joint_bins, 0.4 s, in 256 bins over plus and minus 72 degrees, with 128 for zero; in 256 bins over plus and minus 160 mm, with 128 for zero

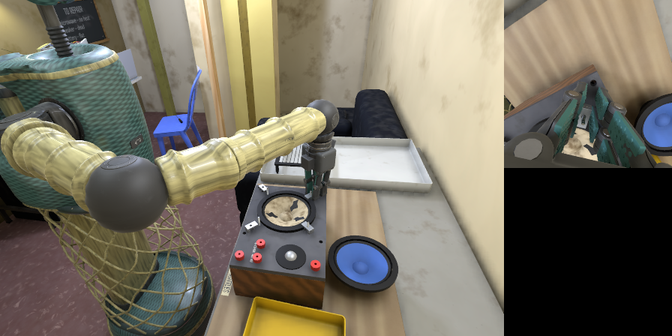R joints 97 25 81 90 -84 -84 14, 793 5 1019, 0 0 -100, 77 -64 0, 15. Torso joints 699. Base. Camera 854 -664 1551, -30 78 -56, 95 31 -8

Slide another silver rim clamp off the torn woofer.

129 128 128 128 129 127 128 0 128 128 128 128
